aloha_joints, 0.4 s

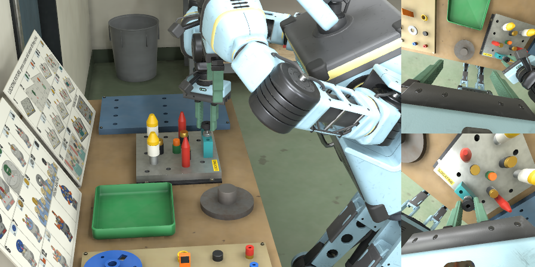R joints 123 22 -87 113 -82 93 -149, 398 -41 84, 0 0 -100, 87 -49 0, 27. L joints 143 38 -78 106 -59 110 -104, 401 163 281, 0 0 -100, 0 -100 0, 110. Torso joints 417. Base. Camera 541 1476 855, -7 -88 -46, -100 9 0
[2.499, 0.655, -1.361, 1.843, -1.036, 1.922, -1.813, 1.00, 2.138, 0.382, -1.514, 1.979, -1.430, 1.620, -2.602, 0.24, 0.417, 0.000, 0.000, 0.000]

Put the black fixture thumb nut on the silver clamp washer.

[2.498, 0.655, -1.361, 1.842, -1.037, 1.923, -1.814, 1.00, 2.128, 0.382, -1.520, 1.981, -1.442, 1.614, -2.601, 0.00, 0.417, 0.000, 0.000, 0.000]
